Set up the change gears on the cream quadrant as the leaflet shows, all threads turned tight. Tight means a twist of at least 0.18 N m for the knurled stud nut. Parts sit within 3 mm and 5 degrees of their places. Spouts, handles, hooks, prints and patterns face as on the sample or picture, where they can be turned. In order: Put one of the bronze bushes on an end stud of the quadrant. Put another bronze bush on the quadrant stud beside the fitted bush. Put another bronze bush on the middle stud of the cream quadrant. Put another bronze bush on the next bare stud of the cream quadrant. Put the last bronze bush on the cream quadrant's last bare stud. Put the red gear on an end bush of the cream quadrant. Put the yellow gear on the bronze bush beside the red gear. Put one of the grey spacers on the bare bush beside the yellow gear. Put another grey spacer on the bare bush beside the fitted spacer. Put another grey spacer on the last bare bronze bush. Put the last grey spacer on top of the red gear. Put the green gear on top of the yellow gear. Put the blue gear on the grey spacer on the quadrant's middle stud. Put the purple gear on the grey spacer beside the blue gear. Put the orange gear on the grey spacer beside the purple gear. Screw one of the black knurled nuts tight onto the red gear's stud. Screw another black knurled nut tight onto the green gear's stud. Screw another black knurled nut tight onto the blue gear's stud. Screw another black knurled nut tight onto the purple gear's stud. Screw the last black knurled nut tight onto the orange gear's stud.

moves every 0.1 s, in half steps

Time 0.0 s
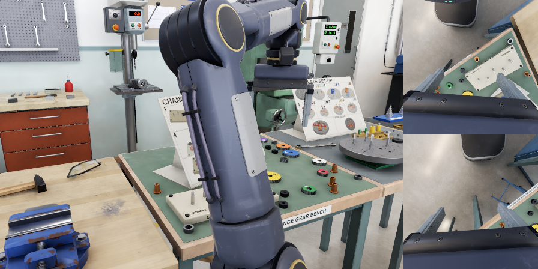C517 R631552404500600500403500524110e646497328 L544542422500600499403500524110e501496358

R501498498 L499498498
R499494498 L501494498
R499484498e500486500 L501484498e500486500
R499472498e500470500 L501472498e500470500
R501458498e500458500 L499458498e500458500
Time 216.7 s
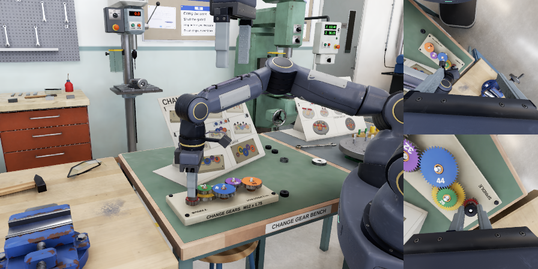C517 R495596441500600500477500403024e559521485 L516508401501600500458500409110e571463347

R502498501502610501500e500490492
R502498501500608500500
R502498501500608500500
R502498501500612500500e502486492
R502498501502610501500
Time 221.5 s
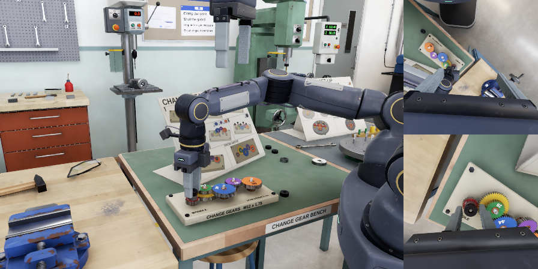C517 R496596441500600500536499593034e558529487 L516508401501600500458500409110e572463347

R502498501500400500466
R502498501500416500500
R502498501500442500500
R504498501500474500500
hold
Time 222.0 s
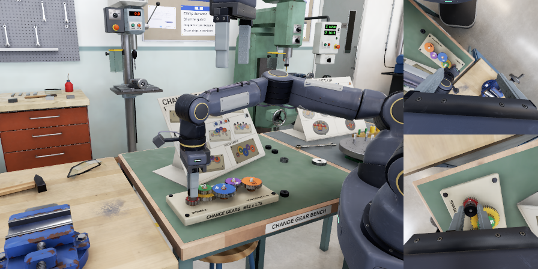C517 R495596441500600501474499597025e558530488 L516508401501600500458500409110e572463347

hold
hold
hold
R502498499498528499500e501508502
R502498499498556499500
R502498499500584500500
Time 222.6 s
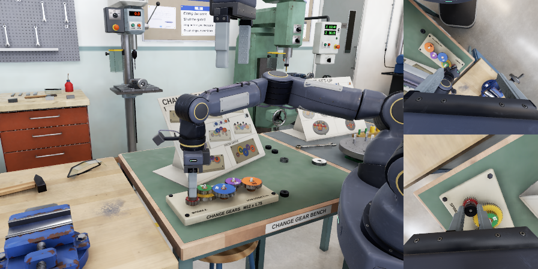C517 R495596441500600500501500600025e558530488 L516508401501600500458500409110e572463347

R502498501500602500500e501494498
R504498501500606500500
R504498501500608500500e499496498
R502498499500610500500
R502498499500610500500e499494496
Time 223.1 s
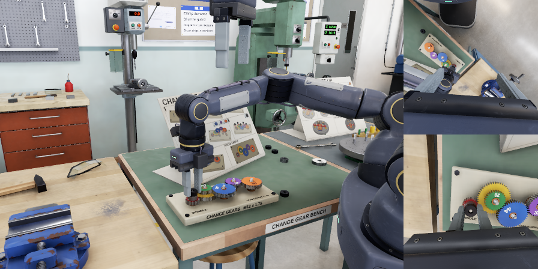C517 R495596441500600500583500556025e558528487 L516508401501600500458500409110e572463347

R502498499502610501500
R502498499502612501500e501492496
R502498499500610500500
R502498499500610500500
R502498501500610500500e501492496
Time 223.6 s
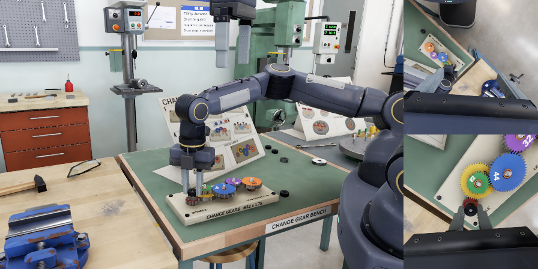C517 R495596441500600500592500460025e558525486 L516508401501600500458500409110e572462347

R504498501500608500500
R504498501500594500500
R504498501500574500500e501496498
R502498501500544500500
hold
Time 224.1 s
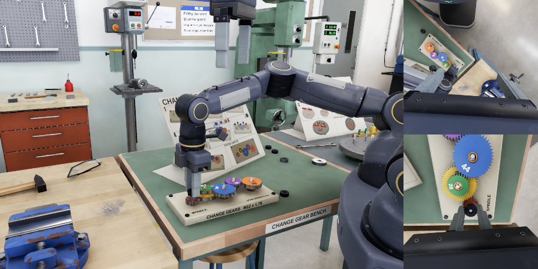C517 R496596441500600500550500413025e558524486 L516508401501600500458500409110e572463347

hold
hold
R502498501500526500500
R502498501500556500500
R502498501499582502500e501492498
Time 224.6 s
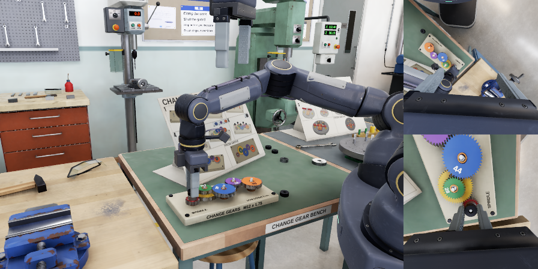C517 R496596441501600500527500404025e558523485 L516508401501600500458500409110e571463347

R502498501499602502500
R504498501500610500500
R504498501500608500500e498488491
R502498501500612500500
R502498501500612500500e500490492
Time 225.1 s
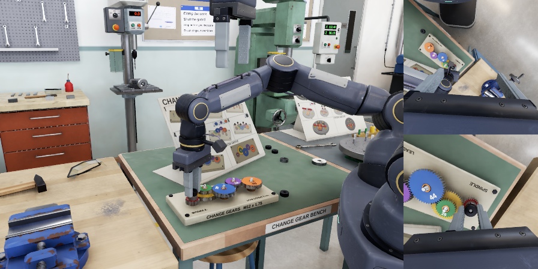C517 R496596441500600500436500423026e559519484 L516508401501600500458500409110e571463347

R502498501500610500500
R502498501502610501500e500490492
R502498501502612501500
R502498501500610500500
R502498501499612502500e503486490
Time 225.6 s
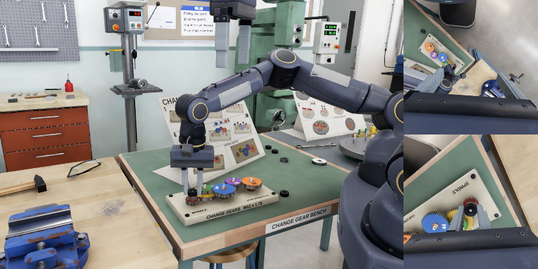C517 R496596441500600500401500511025e559515481 L516508401501600500458500409110e571462347

R502498499499604502500
R502496501500590500500
R502496501500574500500
R502496501500542500500
hold
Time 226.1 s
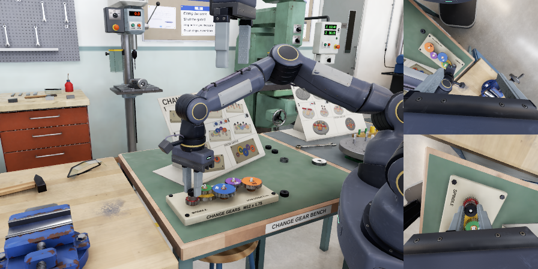C517 R496596441500600500425500566025e560512479 L516508401501600500458500409110e571463347

hold
R502498501500502500510
R502498501500502500509
hold
hold
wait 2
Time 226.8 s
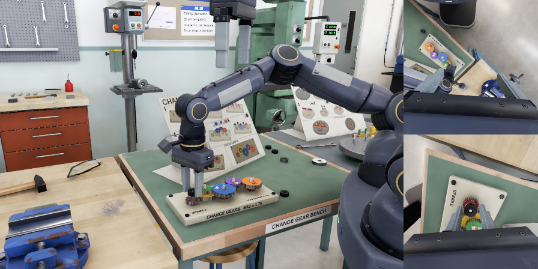C517 R495596441500600500426500567034e560512478 L516508401501600500458500409110e571463347

R504498501499496502500
R504498501499474502500e499508510
R504498501500446500500
R502500499500418500500
R502500499500398500500e495518509
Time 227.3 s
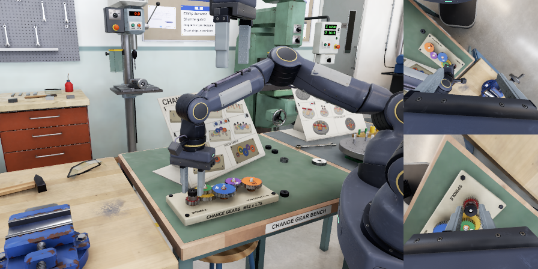C517 R496596441500600500404500527034e560514480 L516508401501600500458500409110e571463347

R502498501500390500500
R502498501500390500500e497520512
R502498501500388500500
R504500501500386500500
R502498501500388500500e499518510
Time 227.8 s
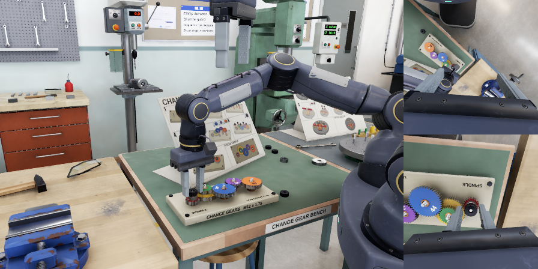C517 R496596441500600500425500433034e559518483 L516508401501600500458500409110e572462347

R502498499500386500500
R502498501500388500500
R504500501500390500500e498518508
R502500501500388500500
R502498501500386500500
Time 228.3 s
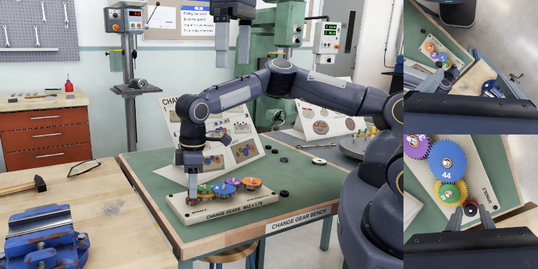C517 R495596441500600500517500401034e559522485 L516508401501600500458500409110e572463347

R502496501500388500500e498516506
R502498501500388500500
R502500501500386500500
R502498501500390500500e499514504
R504498499500388500500
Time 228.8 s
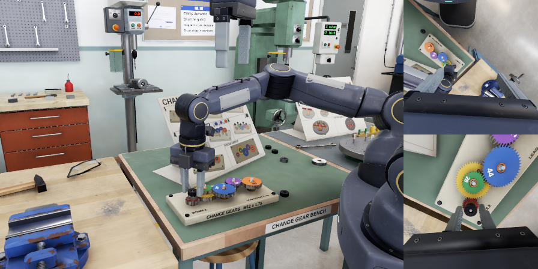C517 R496596441500600500593500463034e558525486 L516508401501600500458500409110e571462347

R502500501500390500500
R502500501500388500500e501514504
R502498501500388500500
R502498501500388500500
R502498499499390502500e499512504
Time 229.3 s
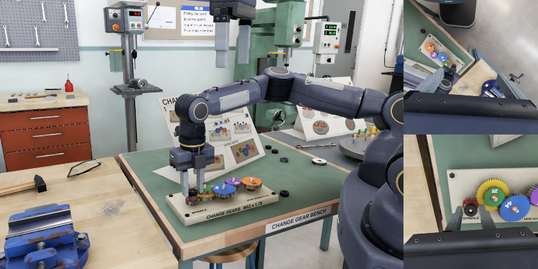C517 R495596441500600500581500559034e558528487 L516508401501600500458500409110e572463347

R502498499499388502500
R504498501500388500500
R502498501500388500500e496512499
R502498501500392500466
R502500501500406500500
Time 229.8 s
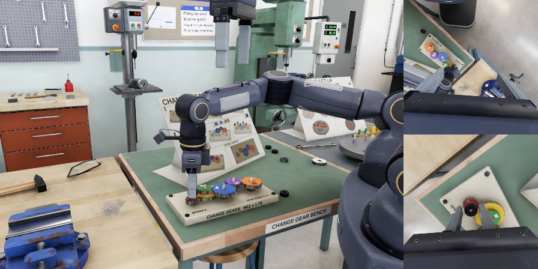C517 R496596441500600500495500600034e558530488 L516508401501600500458500409110e571463347

R502498501500428500500e498508499
R502498501500458500500
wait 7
R504500501
hold
hold
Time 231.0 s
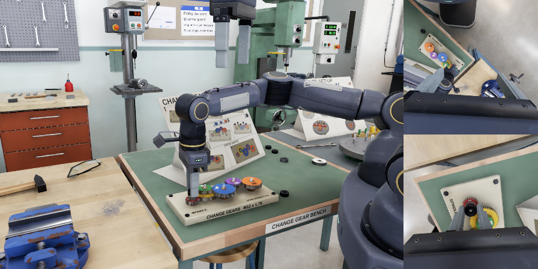C517 R495596441500600500469500595025e558531488 L516508401501600500458500409110e572462347

R504500501500514500500
R504500501500526500500
R502500501500522500500
R502500501
hold
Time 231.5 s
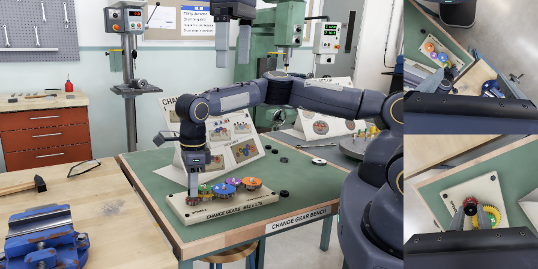C517 R496596441500600500481500598025e558531488 L516508401501600500458500409110e572462347

hold
R502500501500516500500
R502500501500528500500
R502500501499522502500
hold
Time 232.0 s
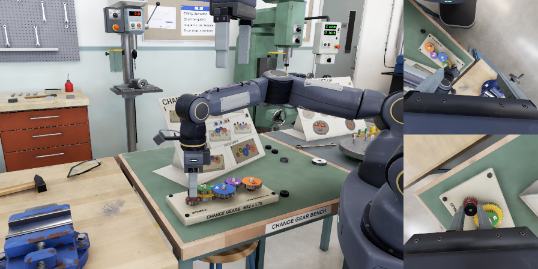C517 R496596441500600500494500600025e558530488 L516508401501600500458500409110e571463347

R502500501500502500500
hold
hold
R502500501500514500500
R502500501500528500500e500504500
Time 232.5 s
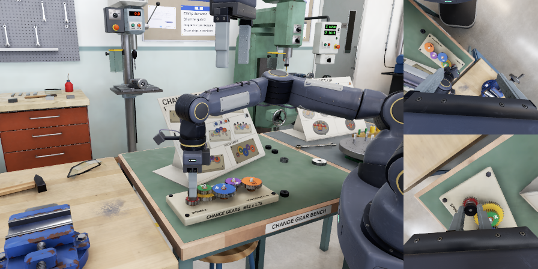C517 R496596441500600500501500600025e558530488 L516508401501600500458500409110e571463347

R502500501500522500500
hold
hold
R502500501500502500510
hold
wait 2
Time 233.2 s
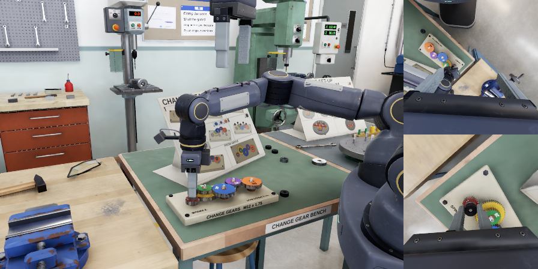C517 R496596441501600500507500600031e558530488 L516508401501600500458500409110e571463347

hold
hold
R502494501
R506480502501504502500
R513464504499508502506
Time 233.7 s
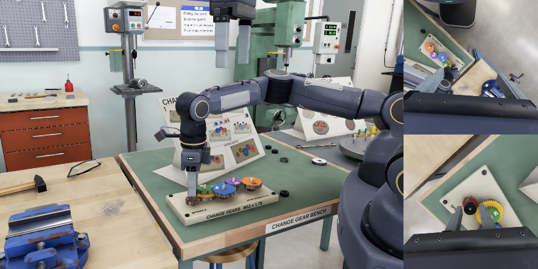C517 R496593441500600500510500600034e558529488 L516508401501600500458500409110e571463347

R538458511500514500500
R566464523500518500500e534472556
R589478532500520500500e547476574
R600490535500520500500e553478576
R608496535501520498500e560476574
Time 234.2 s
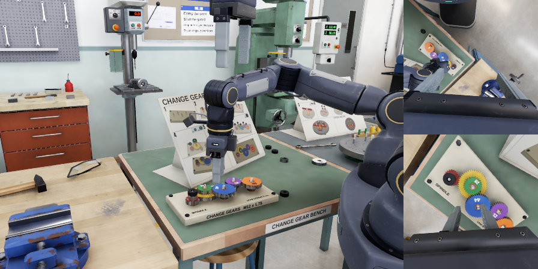C517 R516587448499600500526500597040e568522503 L516508401501600500458500409110e572462347

R607498535501520498500e560478565
R605500534499520498500
R605500534498520499500
R604500536500520500500
R607500535501522498500e574476546
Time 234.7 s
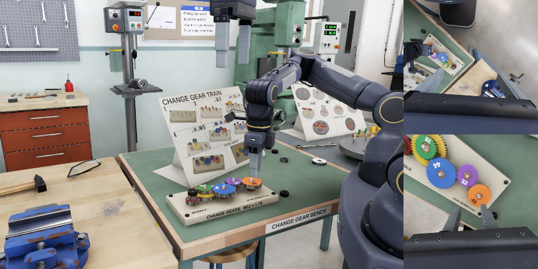C517 R543587457499600500543500590040e586515518 L516508402501600500458500409110e571462347

R605504534501522498500e575482543
R601510533501520498500
R585528529498520499500
R567546521498520499500
R538548511501520498500
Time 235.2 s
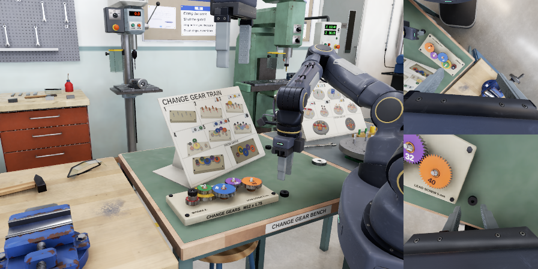C517 R564594465500600500559501580040e603512528 L516508402501600500458500409110e571463348

R516538503501518498500
R506522500500512500500
hold
hold
hold
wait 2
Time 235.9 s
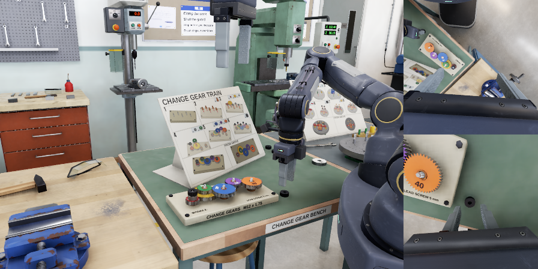C517 R565598465500600500565500576040e603513528 L516508402501600500458500409110e571463348

R499500498
hold
hold
hold
R500512500e493516502
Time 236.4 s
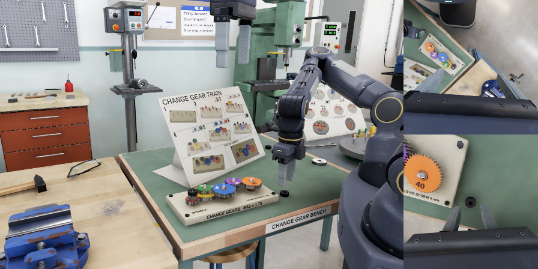C517 R565599465500600500565500576040e603514528 L516508402501600500458500409110e571463348

R500524500e487524501
R501534498e485528502
R501536498500500500488e485526502
R502532499e487524501
R502522499e493516502
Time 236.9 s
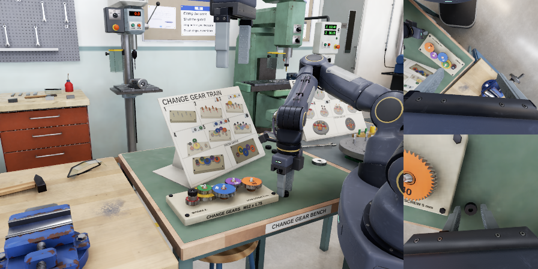C517 R565607465500600500565500576040e599520529 L516508402501600500458500409110e571462348

R502510499
hold
hold
R501500498500500500472
hold
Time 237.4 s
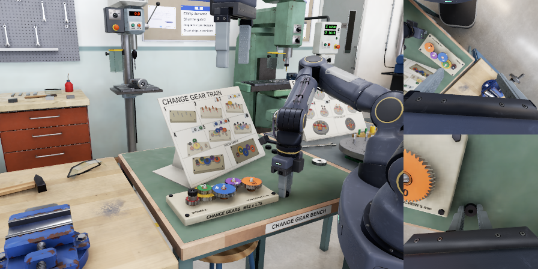C517 R565608465500600500565500576025e599521529 L516508402501600500458500409110e571463348

hold
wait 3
R502478501500496500500
R498452499500490500500
R488424497500480500500e517456492
R471410492500472500500e506460487
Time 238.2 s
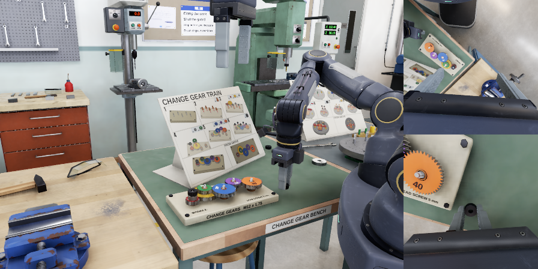C517 R563599465500600500559500581024e601515528 L516508402501600500458500409110e571463348

R446424486500468500500e480478482
R422446482500466500500e453496474
R405472477500464500500e434516469
R393488475500464500500e423528463
R393500475501466502500e424532459
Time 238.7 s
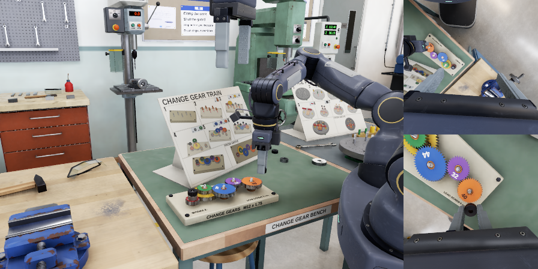C517 R543587460501600500532500595024e589515521 L516508402501600500458500409110e571463348

R393500475501466502500e426532454
R393500475499466502500
R390502477499466502500
R398506479501468502500
R408510480501468502500
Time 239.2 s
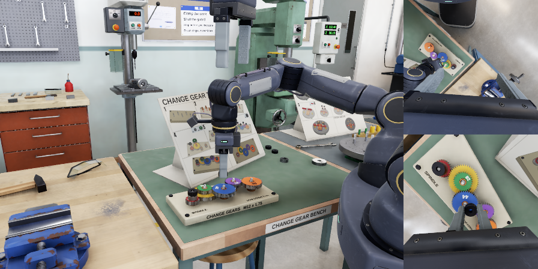C517 R514588454501600500501500600024e571522507 L516508402501600500458500409110e571462347

R434516485499466502500e460532457
R462522493499468502500
R484516499501480502500
hold
hold
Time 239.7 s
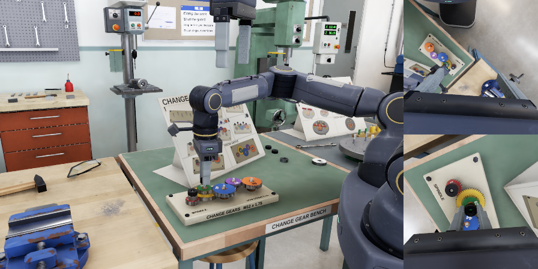C517 R504592452500600500480500598024e565527500 L516508401501600500458500409110e572462347

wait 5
R504498501
hold
hold
hold
R502500499
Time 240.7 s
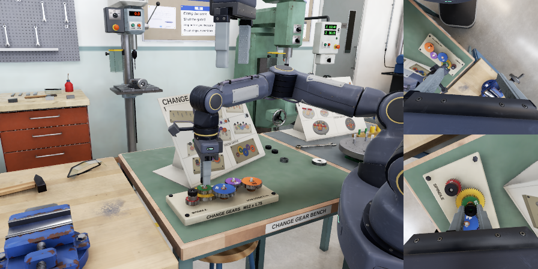C517 R504592452500600500481500598024e565527501 L516508401501600500458500409110e572462347

R502504499
R502508499
R502508501
R502508501
R502508501
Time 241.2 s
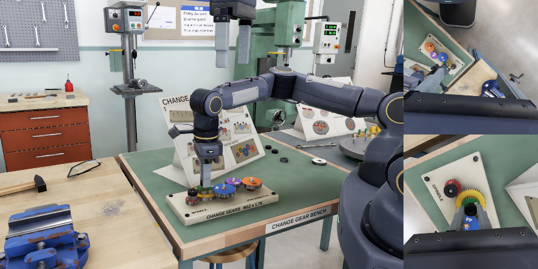C517 R504594452500600500481500598024e565528500 L516508401501600500458500409110e572462347

R502506501
hold
hold
R502502501500526500500
R502502501500556500500e500502500
R502500501500582500500
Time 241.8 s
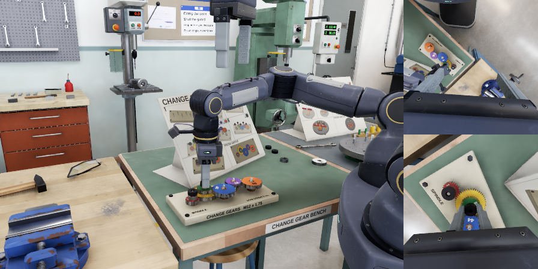C517 R504594452500600500499500600024e565528500 L516508401501600500458500409110e571462347

R502500501500600500500
R502500501500608500500e501494498
R502498501500612500500
R502498501500610500500
R502498501500610500500e501488496
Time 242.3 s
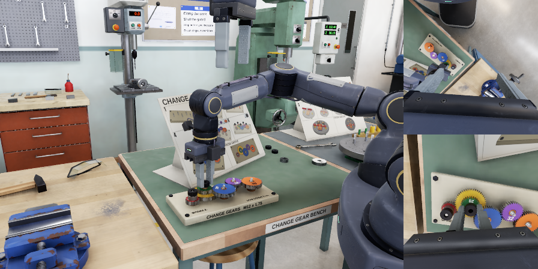C517 R504594451500600500581500559024e565525499 L516508401501600500458500409110e571462347

R502498501500610500500
R502498501502608501500e501490496
R502498501502610501500
R502498501500608500500
R502498501500608500500e500488494
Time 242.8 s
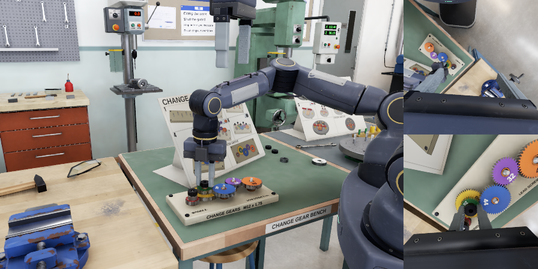C517 R504594451500600500596500474024e565521498 L516508401501600500458500409110e571463347

R502498501502610501500
R502498501502610501500e500490494
R502498501502610501500
R502498501500608500500
R502498501500608500500e500484492
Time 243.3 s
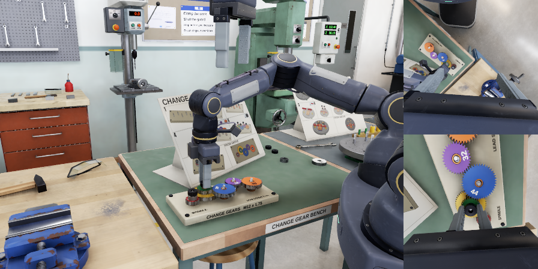C517 R504594452500600500521500402024e565517496 L516508401501600500458500409110e571463347

R501498502502610501500
R501498502502612501500e500488492
R501498502502612501500
R501498502502608501500
R502498501502610501500
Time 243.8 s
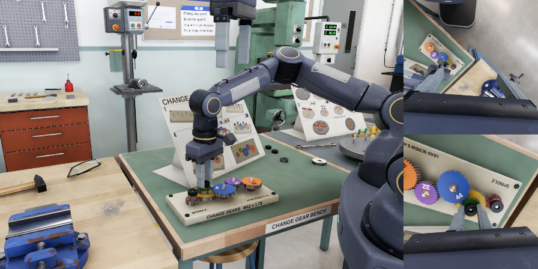C517 R504594452500600500429500429024e566513494 L516508401501600500458500409110e571463347

R502498501502610501500e501482488
R504498501502612501500
R504498501502608501500
R504498501502610501500e502484486
R502498501500608500510
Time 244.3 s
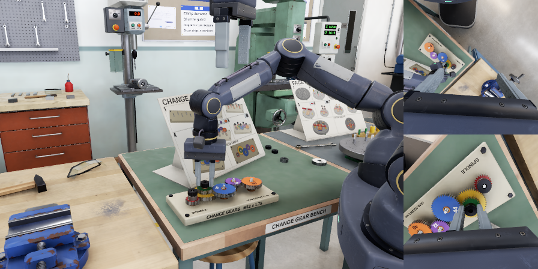C517 R504594452500600500402500520024e566508490 L516508401501600500458500409110e571462347

R502498501500594500506
R502498501500572500509
R502498501500542500500
R502498501500512500500
R502500501502476501500
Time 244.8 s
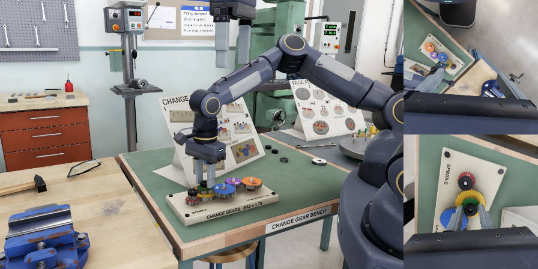C517 R504594452501600500426501567033e567505488 L516508401501600500458500409110e571463347

R502500501499444502500e498514514
R502500499500416500500
R502498501500398500500e497524518
R502498501500392500500
R502498501500390500500
